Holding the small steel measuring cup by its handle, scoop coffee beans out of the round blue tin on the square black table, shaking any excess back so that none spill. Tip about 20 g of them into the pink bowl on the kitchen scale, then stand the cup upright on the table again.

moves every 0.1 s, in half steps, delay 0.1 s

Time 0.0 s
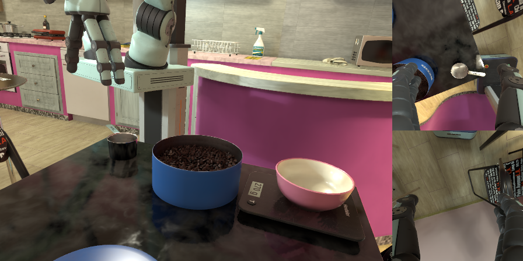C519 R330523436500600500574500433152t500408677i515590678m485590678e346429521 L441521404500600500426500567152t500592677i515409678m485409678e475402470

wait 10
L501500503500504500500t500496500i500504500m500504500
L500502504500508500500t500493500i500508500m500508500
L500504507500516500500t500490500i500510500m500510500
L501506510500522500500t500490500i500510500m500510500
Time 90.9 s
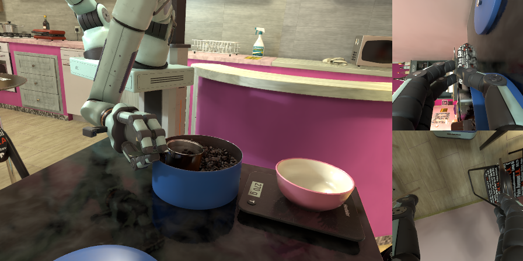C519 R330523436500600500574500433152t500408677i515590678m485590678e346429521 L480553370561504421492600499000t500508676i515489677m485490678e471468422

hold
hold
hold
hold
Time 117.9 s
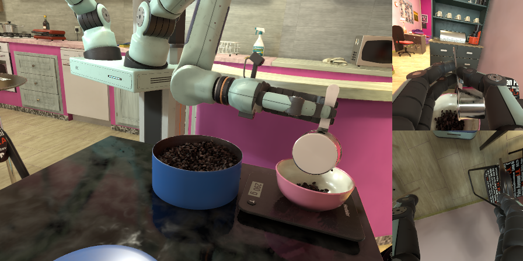C519 R330523437500600500574500433152t500408677i515590678m485590678e346429521 L558528369588505453455481413000t500508676i515489677m485490678e512448443

hold
hold
hold
hold
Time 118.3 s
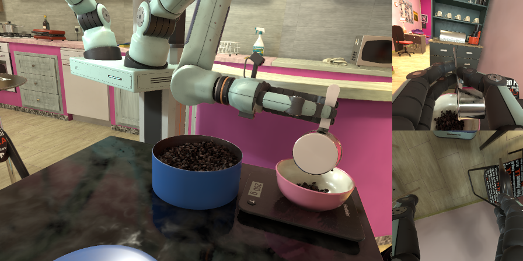C519 R331523437500600500574500433152t500408677i515590678m485590678e346429521 L558529369588505453455481413000t500508676i515489677m485490678e512448443

hold
L497496498504500498500
L496494495508500495500
L494490487514500492500
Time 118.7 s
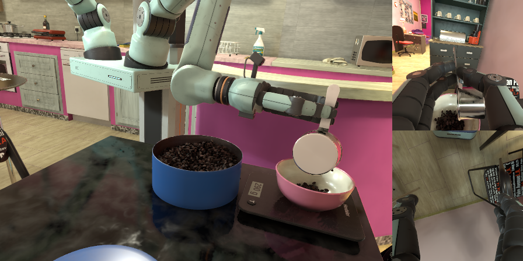C519 R331523437500600500574500433152t500408677i515590678m485590678e346429521 L558528369588505453455482413000t500508676i515489677m485490678e512448443

L491488480521500489500
L487488476527500486500
L485488475531500484500e488502493
L483490474534500483500e489506491
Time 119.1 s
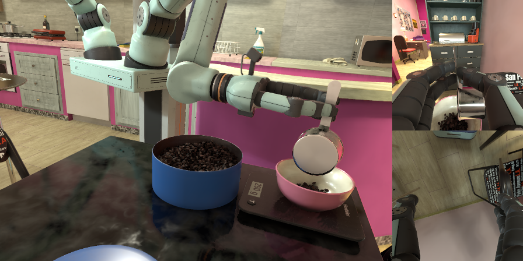C519 R331523437500600500574500433152t500408677i515590678m485590678e346429521 L556526365589505454454498411000t500508676i515489677m485490678e509447441

L484490472534500483500
L483492471534500483500
L482494473534500483500
L481496477534500483500
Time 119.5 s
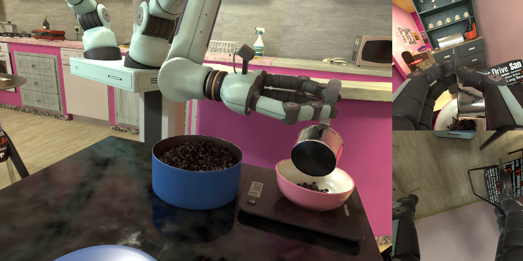C519 R331523436500600500574500433152t500408677i515590678m485590678e346429521 L553524359589505455456526414000t500508676i515489677m485490678e506448439

L480498479534498483500
L472498481532498482500
L460498485532498482500e477514484
L434496497530496485500e471510482
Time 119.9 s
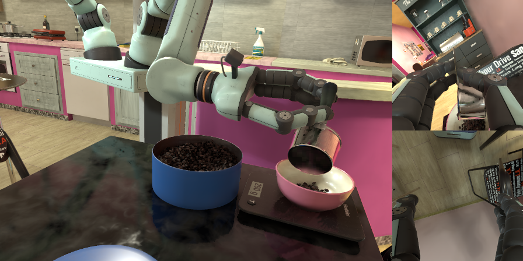C519 R331523436500600500574500433152t500408677i515590678m485590678e346429521 L549524354591505458462551423000t500508676i515489677m485491678e502450436

L412494510523494488500
L397492520514492492500
L396494526507492497500
L397494531500492500500e438494483
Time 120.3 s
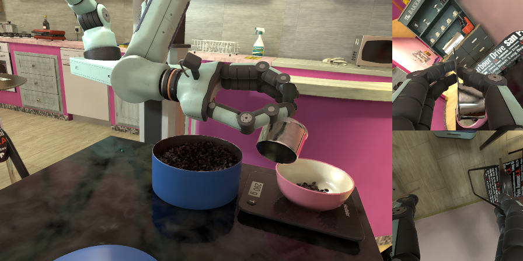C519 R331523436500600500574500433152t500408677i515590678m485590678e346429521 L532523356592504462469567433000t500508676i515489677m485491678e493451432

L398494537492490502500e434494486
L404494543482490506500e426490488
L412494545473490510500e427484493
L435494545467492513500e440482499
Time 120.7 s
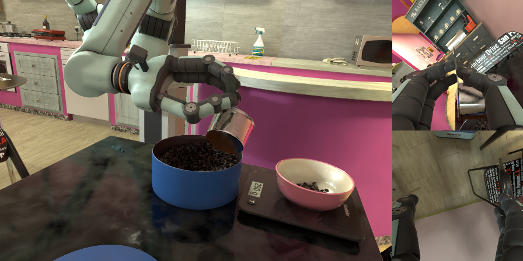C519 R331523436500600500574500433152t500408677i515590678m485590678e346429521 L510522363594504466472563428000t500508676i515489677m485491678e479449429

L458498542464492513500e454484503
R500500500 L477500538464494513500
L487502537464496513500
L494502536462496512500
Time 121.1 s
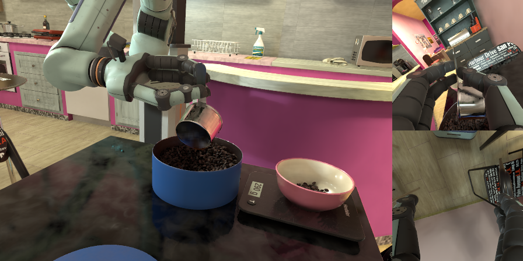C519 R331523436500600500574500433152t500408677i515590678m485590678e346430521 L500522373595505469470538413000t500508676i515489677m485491678e468444430

L500504535462496512500
L504508533465496512500e489492503
L507510535465498512500e493494503
L507510535465498512500e491494504
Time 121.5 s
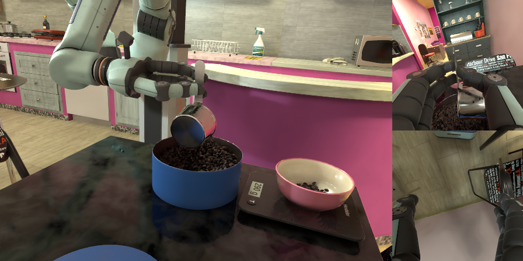C519 R330523436500600500574500433152t500408677i515590678m485590678e346429521 L500523379595505470469514406000t500508676i515489677m485490678e465442431

L508510533465498512500e486494503
L508514533462498512500e487496502
L509516531465498512500
L510516530468498511500
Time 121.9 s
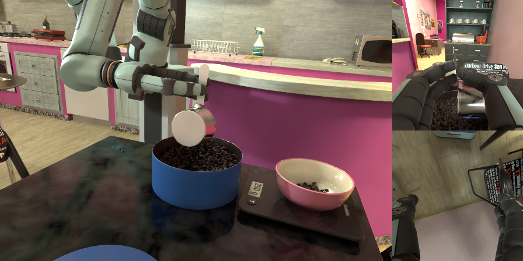C519 R330523436500600500574500433152t500408677i515590678m485590678e346430521 L501525386595505469470486406000t500508676i515489677m485490678e463441431

L505512522472500509500
L498508499480500506500
L495504485487498506500
L506502520491498504500e502496501
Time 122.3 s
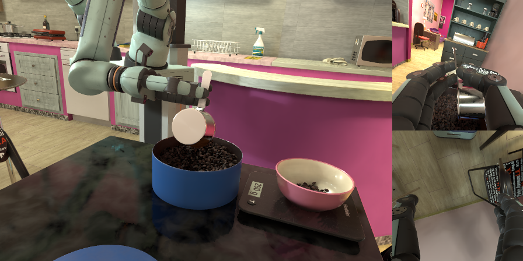C519 R330523436500600500574500433152t500408677i515590678m485590678e346430521 L502528389595505468472464411000t500508676i515489677m485490678e460442431

L518502560491500504500e503488507
L509500524489500503500e499496502
L491500469489500503500e496508495
L497502493489500503500e494502499
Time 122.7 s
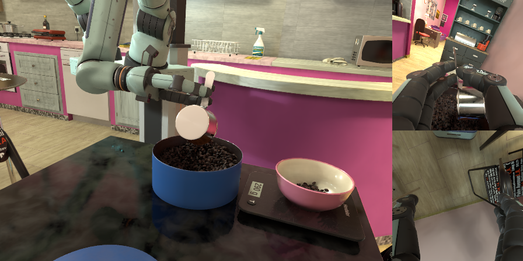C519 R331523437500600500574500433152t500408677i515590678m485590678e346430521 L504528395595505468473458413000t500508676i515489677m485490678e460440431

L513502548489500503500
L507498523489500503500
L490500466491500504500e500508496
L492504474491498504500e502508497
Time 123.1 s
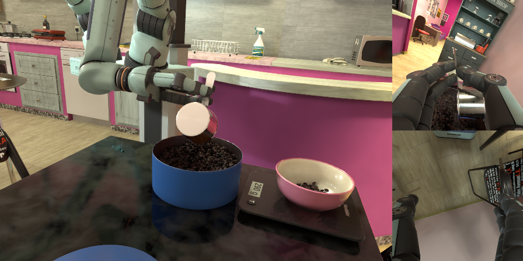C519 R331523437500600500574500433152t500408677i515590678m485590678e346429521 L505529397594504467473451417000t500508676i515489677m485490678e458440431

L506504520491498504500e499498502
L509498531492500502500t500474486m500527485
L503498514
hold
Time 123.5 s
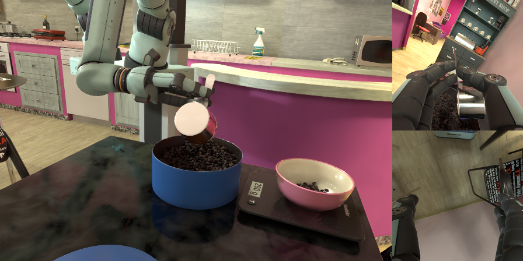C519 R331523437500600500574500433152t500408677i515590678m485590678e346430521 L505529396595504468475445420000t500508676i515489677m485490678e458441431

hold
hold
hold
hold
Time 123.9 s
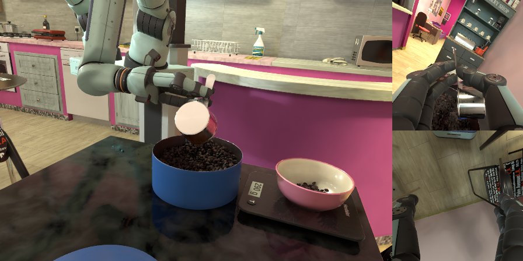C519 R331523437500600500574500433152t500408677i515590678m485590678e346430521 L505529397595504468475445420000t500508676i515489677m485490678e458441431

hold
L501502505504500500500
L503504514511500497500
L508510526518500494500
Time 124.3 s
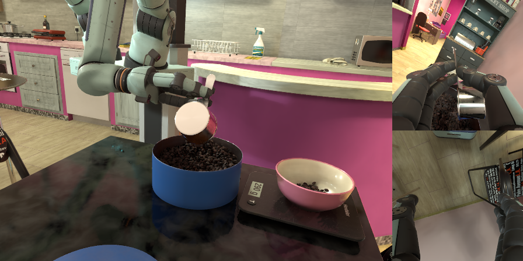C519 R330523436500600500574500433152t500408677i515590678m485590678e346430521 L505530397595504468475446420000t500508676i515489677m485490678e458441431

L511516532526500492500
L511526532531500491500e507522488
L507536523532500489500e509534482
L501544505526500492500
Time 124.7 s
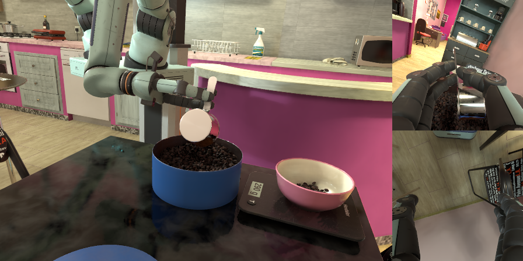C519 R330523437500600500574500433152t500408677i515590678m485590678e346429521 L506533403595505468473462412000t500508676i515489677m485491678e459443430

L496544488518500494500
L492532474511500497500
L490520466508500498500
L486510461505500499500e506516494
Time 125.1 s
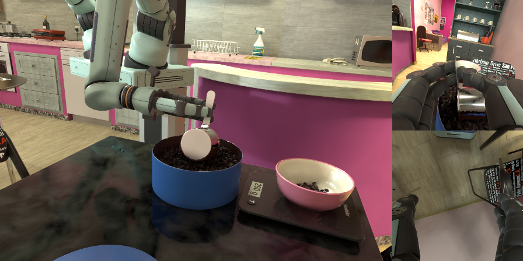C519 R330523436500600500574500433152t500408677i515590678m485590678e346429521 L506542401595505469471477407000t500508676i515489677m485491678e459451426

L485504458
L487496459503502499500
L488488462
L490476470
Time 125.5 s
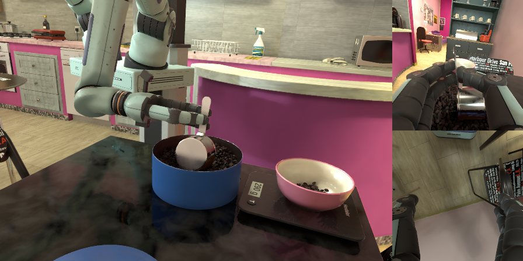C519 R331523436500600500574500433152t500408677i515590678m485590678e346430521 L503543393595505470471480406000t500508676i515489677m485490678e459454425

L494462480e513472510
L497450489e516460517
L500446496e514456520
L498454499e509462517
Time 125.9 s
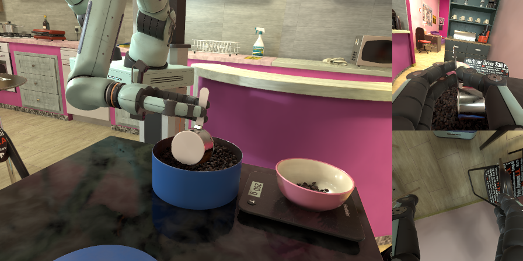C519 R330523436500600500574500433152t500408677i515590678m485590678e346430521 L502536388595505469471481406000t500508676i515489677m485491678e461449427

L498466499
L500484500
hold
hold
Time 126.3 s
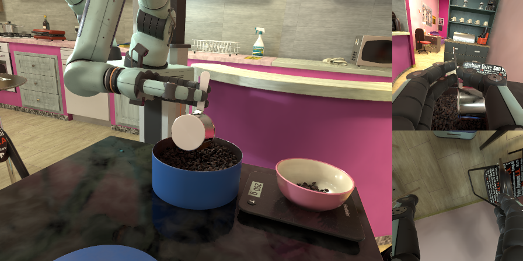C519 R331523436500600500574500433152t500408677i515590678m485590678e346429521 L502528388595505469471481406000t500508676i515489677m485491678e462443430

hold
L498490499
L496480500501500498500
L489468498508504495500
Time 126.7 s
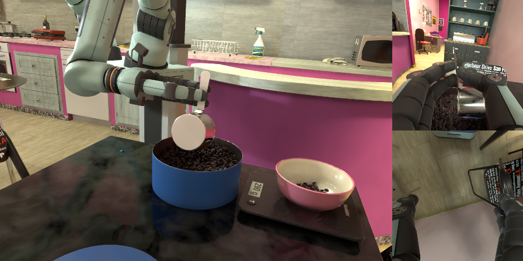C519 R331523436500600500574500433152t500408677i515590678m485590678e346429521 L502528387595505469471481406000t500508676i515489677m485491678e462442430

L481462496515506490500
L471464494521510485500e490486508
L462472493526512481500e486496503
L456480495527512479500
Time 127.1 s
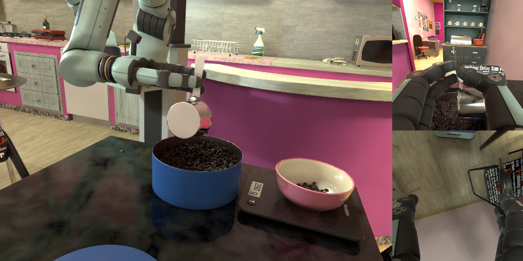C519 R330523436500600500574500433152t500408677i515590678m485590678e346429521 L497520386593501464464495407000t500508676i515489677m485491678e460438433

L451484496527512479500
L445490497527514479500
L443496498529514480500
L442502500529512480500e470512496
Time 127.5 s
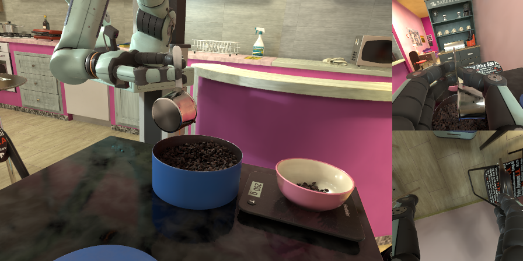C519 R330523436500600500574500433152t500408677i515590678m485590678e346429521 L488517385590496456457516411000t500508676i515489677m485491678e455438433

L441506502527512479500
L442510503527514479500e456512499
L442510503529514480500e450508505
L444512504529512480500e452508506
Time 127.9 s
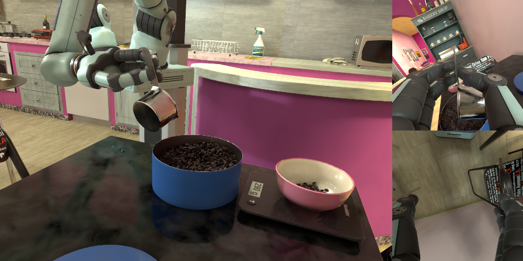C519 R331523436500600500574500433152t500408677i515590678m485590678e346429521 L474518385584493446453544423000t500508676i515489677m485491678e445440433

L446514505529512480500e455510505
L449518504529514480500
L451522503529514480500
L455524505529512480500
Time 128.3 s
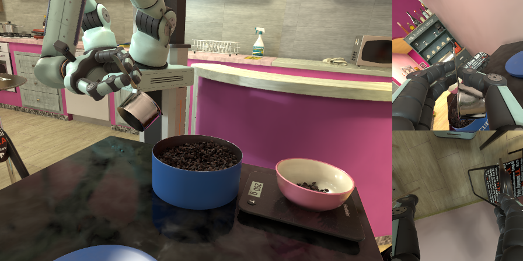C519 R330523436500600500574500433152t500408677i515590678m485590678e346429521 L463521386578494438455563437000t500508676i515489677m485491678e439442433

L456526504529512480500e471514501
L459528506529514480500e477516500
L461532507529514480500e490520494
L468536506529514480500
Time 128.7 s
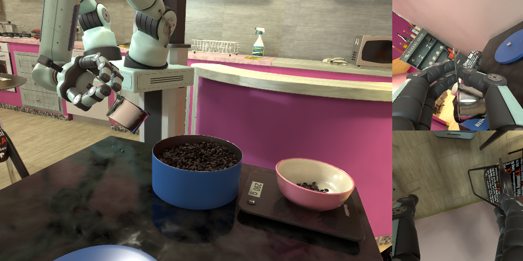C519 R330523436500600500574500433152t500408677i515590678m485590678e346429521 L453527386571496430461581456000t500508676i515489677m485491678e433446433

L469538505529514480500
L474542505529512480500e488522493
L475544506527512482500
L480550506529514480500
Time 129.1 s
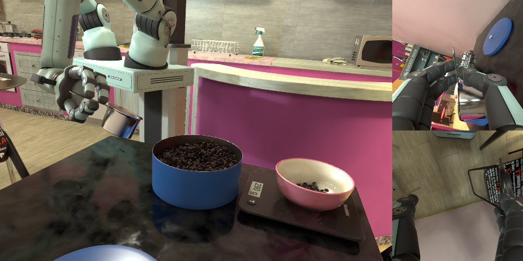C519 R331523436500600500574500433152t500408677i515590678m485590678e346429521 L447535387564502423471593478000t500508676i515489677m485491678e432451431

L484556507527514482500
L489570507523510486500e505558480
L490582505515506490500e499574478
L495578504e491572483
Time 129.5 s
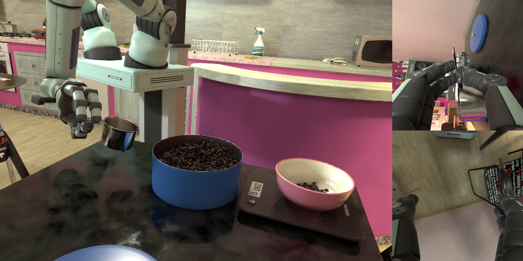C519 R331523437500600500574500433152t500408677i515590678m485590678e346429521 L443548388558509419482598498000t500508676i515489677m485491678e432460428

L497560501e489556491
L499540502e494536494
L502524501
L502512501
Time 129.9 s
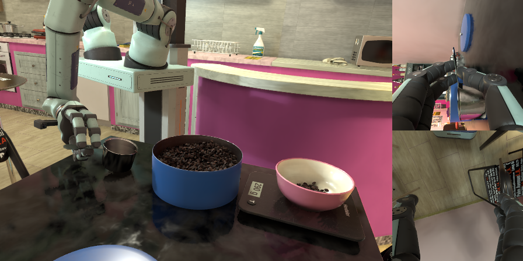C519 R330523436500600500574500433152t500408677i515590678m485590678e346429521 L442562389557510419484599501000t500508676i515489677m485491678e429473425

L500506500
hold
hold
L500500500
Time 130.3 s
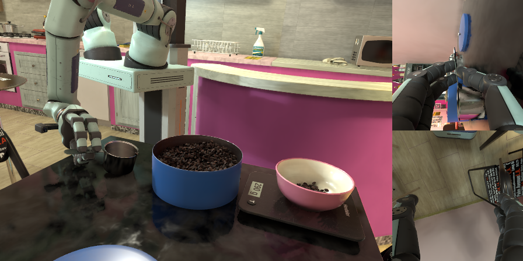C519 R330523436500600500574500433152t500408677i515590678m485590678e346429521 L442563389557510418484599501000t500508676i515489677m485490678e429474425

Li500522489m500527484
hold
L500500500503500502500t500487494i500511495m500515493
L500500500508502502500t500501500i500501500m500501500
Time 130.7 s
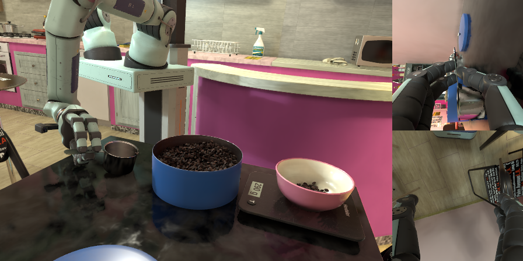C519 R330523436500600500574500433152t500408677i515590678m485590678e346429521 L442563389557510418484599502000t500508676i515489677m485490678e429474425

L499500502514504504500i500499500m500500501
L496502502522504506500m500499500
L496502500526506507500t500500499i500499499e578480486
L496504500526506507500m500499499
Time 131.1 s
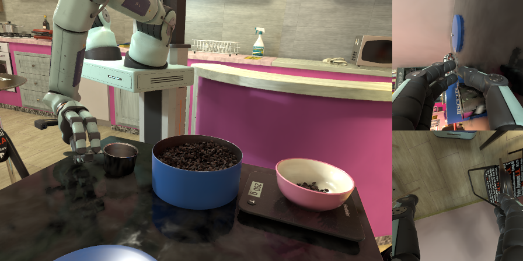C519 R330523436500600500574500433152t500408677i515590678m485590678e346430521 L441564389554525420481597517001t500511677i515487677m485488679e442470423

L493504500526506507500t500504499i500495500m500495499e578486491
L491502499524506507500t500510500i500490501m500491500
L494504499517504506500t500515500i500487501m500488500
L497504501510502503500t500515500i500488501m500490500
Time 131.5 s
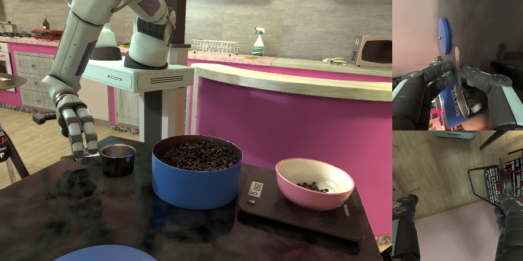C519 R330523436500600500574500433152t500408677i515590678m485590678e346430521 L440565389550539423478592532014t500518676i515481678m485483678e453468421

L496502502506502501500t500508500i500493500
Lt500502500i500498500
L498498503t500501500i500498500m500496500
L495496509t500505500i500495500m500493500
